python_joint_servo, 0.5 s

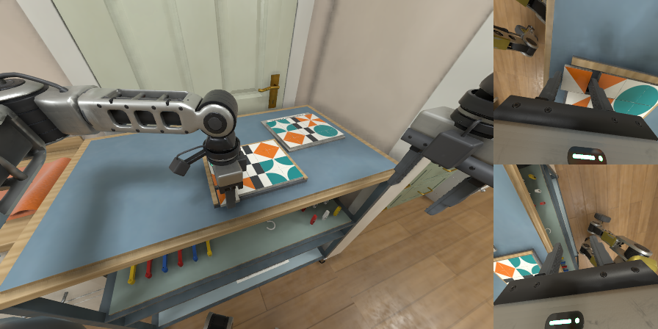R joints 97 60 -72 123 -73 108 -53, 340 -229 154, 0 0 -100, -87 -49 0, 52. L joints 94 37 -93 118 92 -89 -160, 365 106 42, 0 1 -100, 87 49 1, 52. Torso joints 389. Base. Head 10 42. Camera 122 15 368, 73 13 -67, 17 -98 0
right.servo_j([1.697, 1.051, -1.263, 2.150, -1.277, 1.881, -0.927])
right.gripper.move(0.052)
left.servo_j([1.639, 0.645, -1.617, 2.058, 1.613, -1.549, -2.785])
left.gripper.move(0.052)
torso.move(0.389)
base.move(0.000, 0.000, 0.000)
head.move(0.174, 0.734)

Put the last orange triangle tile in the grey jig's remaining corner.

right.servo_j([1.697, 1.050, -1.263, 2.149, -1.277, 1.881, -0.927])
left.servo_j([1.687, 0.605, -1.654, 2.137, 1.475, -1.597, -2.666])
